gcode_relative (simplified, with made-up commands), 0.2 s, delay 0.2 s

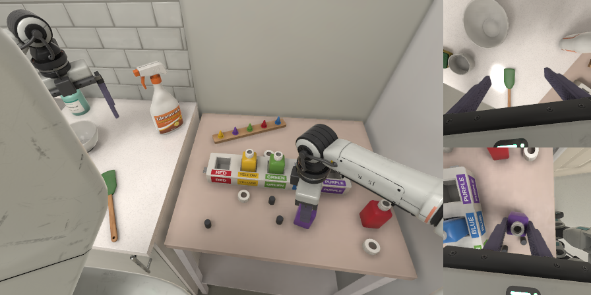R 410 -354 930, -4 -13 -99, -96 28 0, 45. L 537 261 1098, 0 0 -100, 64 -77 0, 128. Base. Camera 98 -192 1538, 64 12 -76, 12 -99 -6

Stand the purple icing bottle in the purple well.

T1 G91 G1 X9.7 Y-6.1 Z27.9 A0.0 B0.1 C1.9 S41.8
